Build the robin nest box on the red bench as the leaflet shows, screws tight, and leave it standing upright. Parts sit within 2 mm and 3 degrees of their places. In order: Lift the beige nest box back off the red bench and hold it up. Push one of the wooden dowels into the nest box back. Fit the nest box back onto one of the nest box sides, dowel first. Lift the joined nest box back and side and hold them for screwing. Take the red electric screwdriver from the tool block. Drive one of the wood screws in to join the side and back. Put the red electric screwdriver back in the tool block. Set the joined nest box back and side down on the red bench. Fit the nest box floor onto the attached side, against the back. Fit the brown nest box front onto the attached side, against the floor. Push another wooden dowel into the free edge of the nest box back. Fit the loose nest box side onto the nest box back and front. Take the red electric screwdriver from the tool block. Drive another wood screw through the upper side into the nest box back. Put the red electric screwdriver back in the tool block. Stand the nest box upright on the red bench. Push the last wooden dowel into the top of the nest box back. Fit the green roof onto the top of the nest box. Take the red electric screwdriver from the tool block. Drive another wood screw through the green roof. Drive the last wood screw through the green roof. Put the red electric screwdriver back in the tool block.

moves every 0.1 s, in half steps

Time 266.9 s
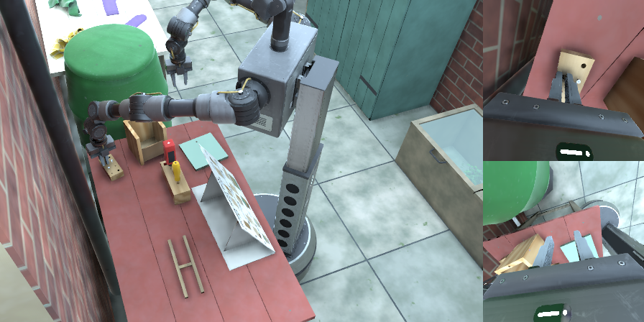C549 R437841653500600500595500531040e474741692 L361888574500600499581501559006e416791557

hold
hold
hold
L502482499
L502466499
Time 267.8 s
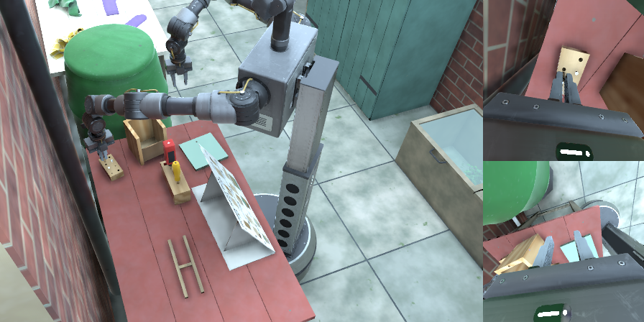C549 R437841653500600500595500531040e474741692 L361880573500600500581501559006e414783552

L501498502
hold
hold
L509482508500506500500
L518462519500514500500
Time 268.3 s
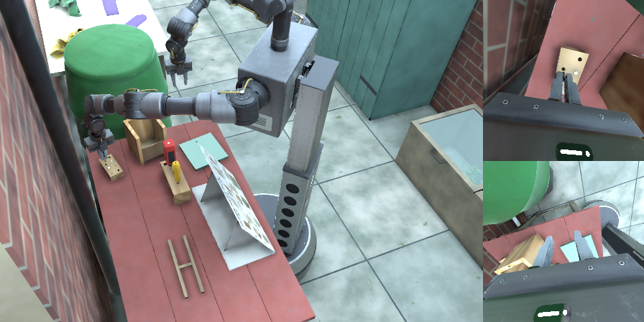C549 R437841653500600500595500531040e474741692 L362879574500600499582501558006e413781551

L528432534502524499500
L538410544502530499500
L544396551502536499500
L547392555500538500500
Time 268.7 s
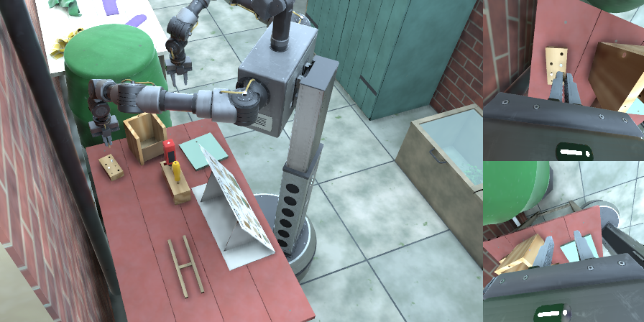C549 R437841653500600500595500531040e474741692 L368863582499600500592500540006e411766546

L548394556499538498500
L548400559499538498500
L556424568500538497500
L566452578500538497500
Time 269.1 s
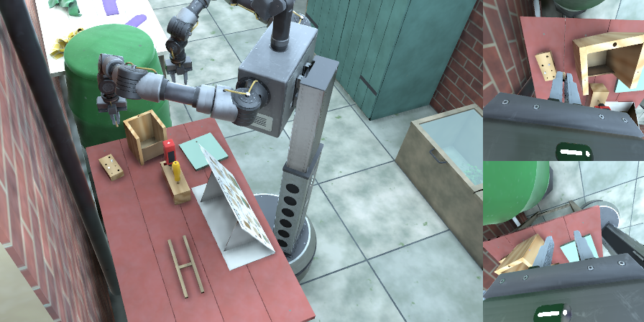C549 R437841653500600500595500531040e474741692 L378843595499600500599501515006e413751548

L574482587500538500500
L573500590500536500500
L559506573500528500500
L543506553502520499500
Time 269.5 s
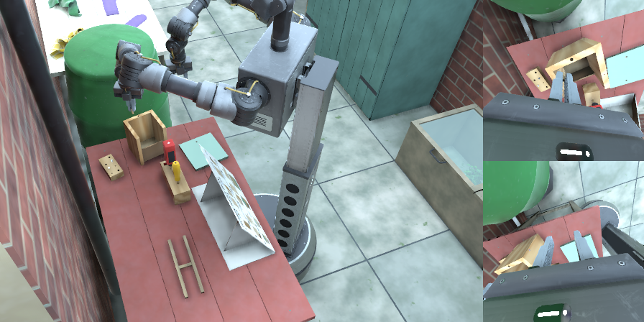C549 R437841653500600500595500531040e474741692 L392841611500600500600500491006e415749559

L523504525502510499500
L508502506
hold
L500500500
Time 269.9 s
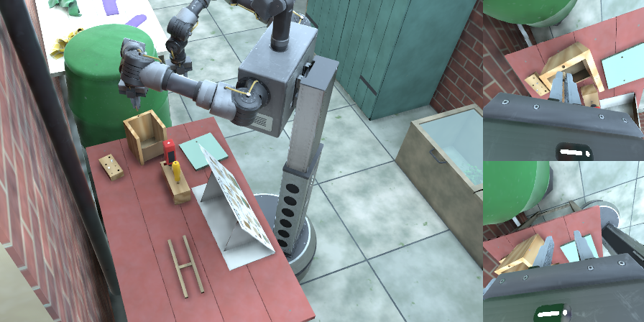C549 R437841653500600500595500531040e474741692 L395842614500600501599500486006e416749561

hold
L501508502
L501522502
L500532500498500501500
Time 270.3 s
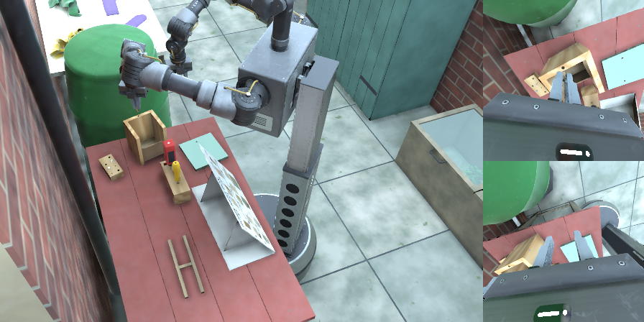C549 R437841653500600500595500531040e474741692 L395844615500600501599500486006e416750561

L498536501
L498528501
L500516500
hold
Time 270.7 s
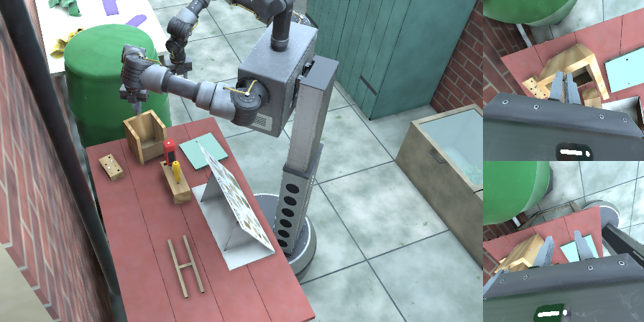C549 R437841653500600500595500531040e474741692 L395850615500600500599500486006e415754563

hold
hold
hold
hold
L500502500
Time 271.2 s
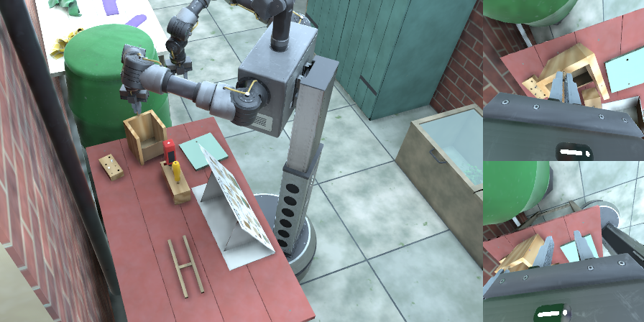C549 R437841653500600500595500531040e474741692 L395850615500600500599500486006e415754563

L499506498
L500510497
L502514499
L502514499
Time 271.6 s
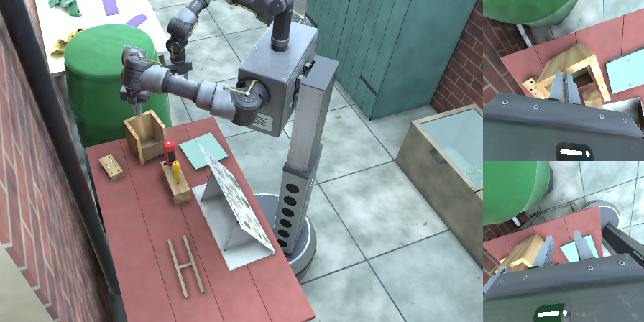C549 R437841653500600500595500531040e474741692 L395851615499600500599501486006e415755563

L500514497
hold
hold
L500510497499500498500
hold
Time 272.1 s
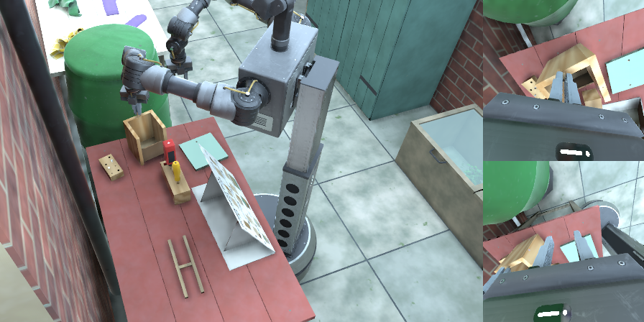C549 R437841653500600500595500531040e474741692 L395851615499600500599501486006e415755563

hold
L500492497
L500478497
L500476500
L501482502
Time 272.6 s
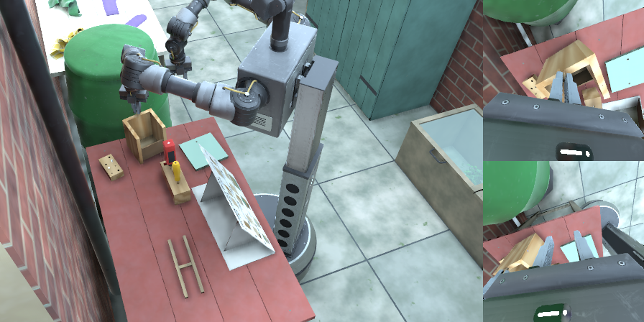C549 R437841653500600500595500531040e474741692 L394849615500600500599500486006e415754562

hold
hold
hold
hold
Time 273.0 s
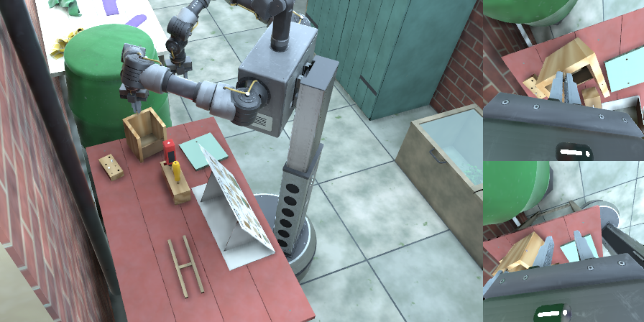C549 R437841653500600500595500531040e474741692 L395848615500600500599500486006e415753562

L500500500
L500502503
L499504506
L496506508
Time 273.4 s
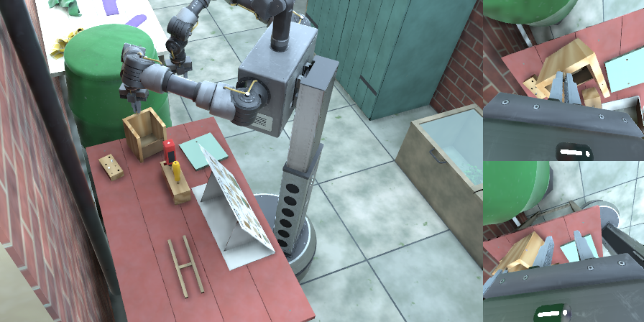C549 R437841653500600500595500531040e474741692 L394849615500600500599500486006e416754564

L495506509
L495506509
L496506508
L496506508
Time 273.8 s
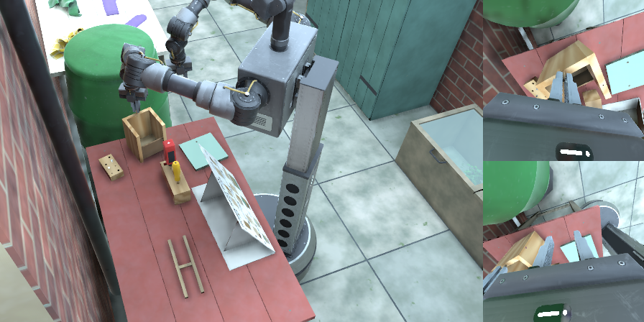C549 R437841653500600500595500531040e474741692 L393850618500600500599500486006e416755566

L498506507
L499506506
hold
L503504500
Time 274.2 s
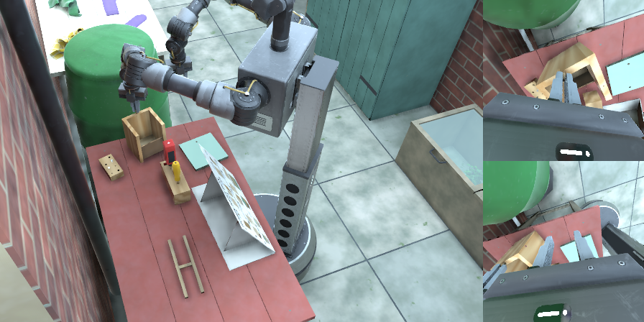C549 R437841653500600500595500531040e474741692 L392851619500600499599500486006e417756568

hold
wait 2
L501502502
L500502500500500500510
L500502500500500500509
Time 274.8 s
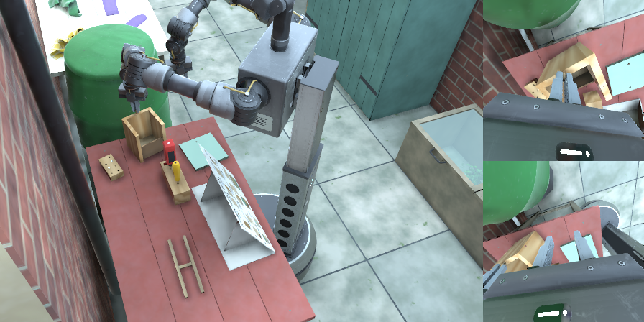C549 R437841653500600500595500531040e474741692 L392851619500600499599500486009e417756568

hold
hold
L501498502
L500490500
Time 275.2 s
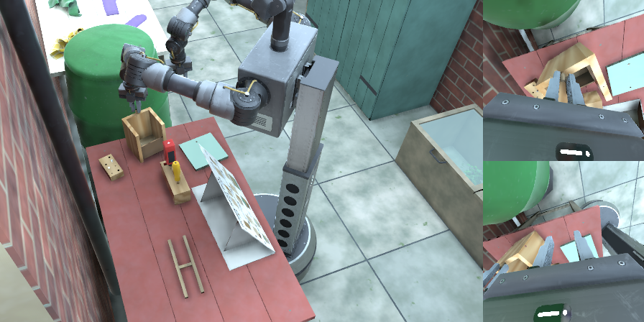C549 R437841653500600500595500531040e474741692 L393851619500600499599500486015e417757568

L500482500
L500480500
L502482499
L500488497
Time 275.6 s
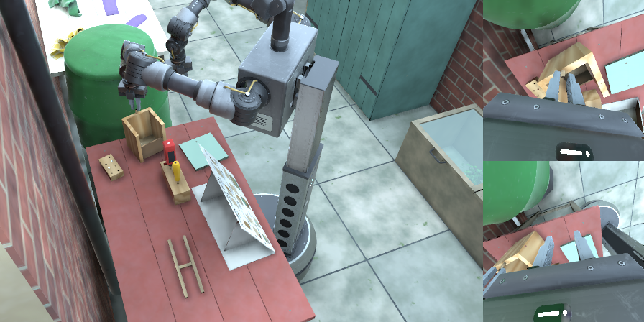C549 R437841653500600500595500531040e474741692 L392848619500600500599500486015e417754568

L499494496502500499500
hold
hold
hold
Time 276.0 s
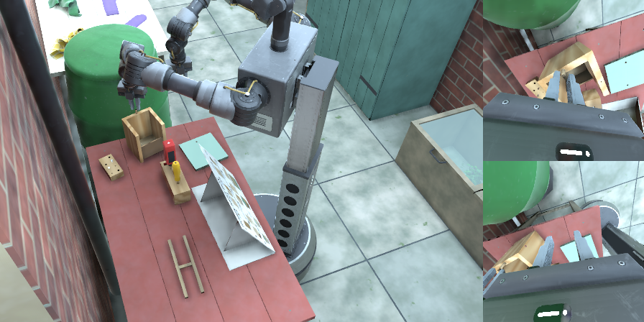C549 R437841653500600500595500531040e474741692 L392847618500600500599500486015e417754566

L501500502500500500485
hold
hold
hold
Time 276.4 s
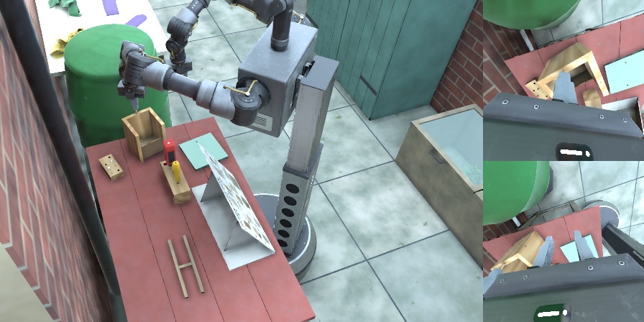C549 R437841653500600500595500531040e474741692 L392847618500600500599500486000e417754567

L499504498
L500512500
L500518500
L500520500
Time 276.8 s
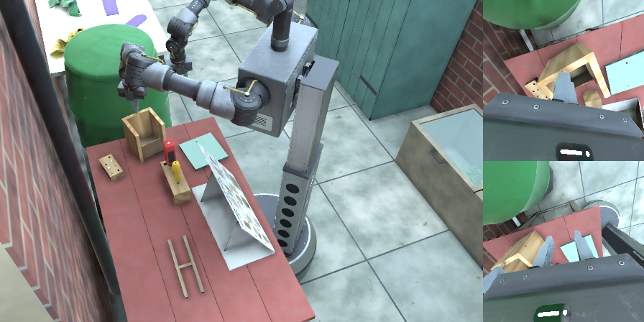C549 R437841653500600500595500531040e474741692 L392849618500600500599500486000e417755567

L500524500
L500532500
L500538500
L500542500
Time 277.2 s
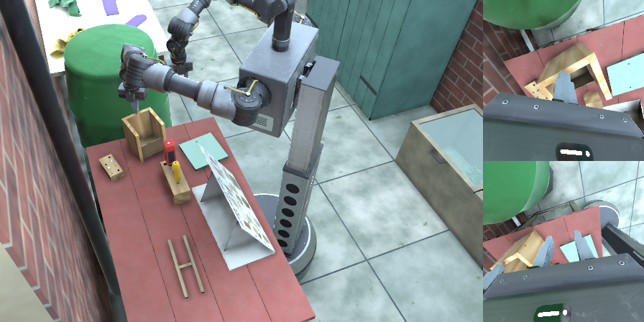C549 R438841653500600500595500531040e474741692 L392851618499600501599501486000e417756567

L500544500
L500546500
L500546500
hold
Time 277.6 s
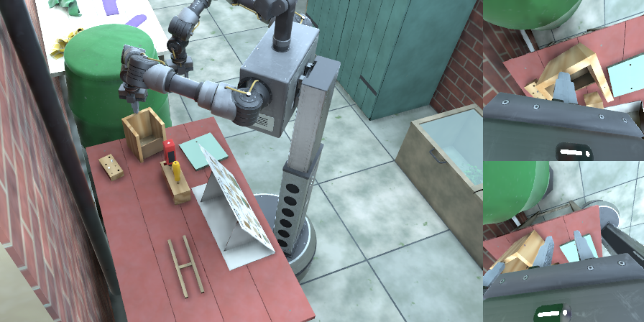C549 R438841653500600500595500531040e474741692 L392852618499600501599501486000e417758568

L502542499
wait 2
L500544500
L500548500
L502550499
L502550499
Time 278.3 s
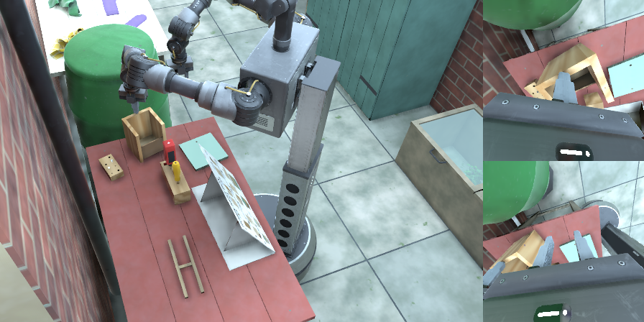C549 R438841653500600500595500531040e474741692 L392853618499600501599502486000e417758568

hold
hold
L499508498
L499470498
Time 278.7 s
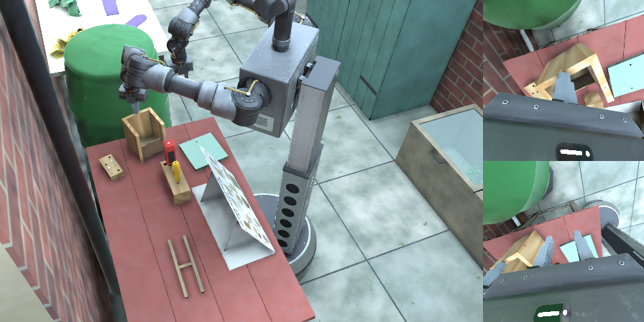C549 R438841653500600500595500531040e474741692 L392852618500600500599500486000e417758568

L497446500
L500438500
L507460496
hold
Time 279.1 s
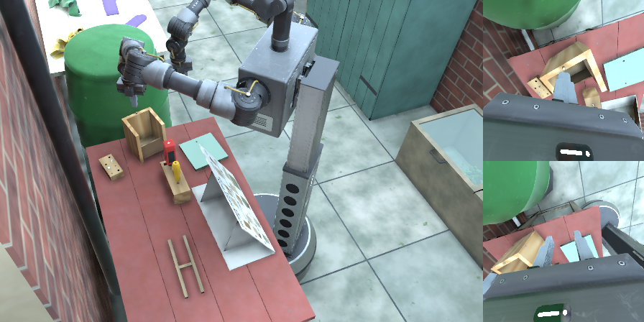C549 R438841653500600500595500531040e474741692 L393843618500600500599500486000e417751566

hold
hold
hold
hold
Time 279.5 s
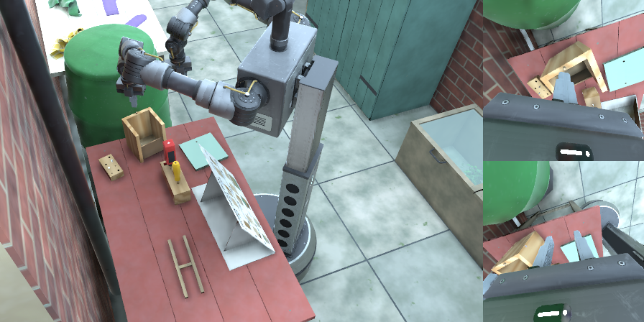C549 R437841653500600500595500531040e474741692 L392843618500600500599500486000e417751566

hold
L504498499
hold
hold
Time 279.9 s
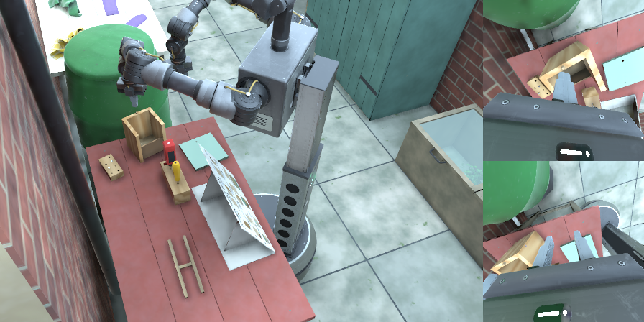C549 R437841653500600500595500531040e474741692 L392843618500600500599500486000e417751566

B500500501
B500500511
B500500528
R499500496 L499500496 B500500544
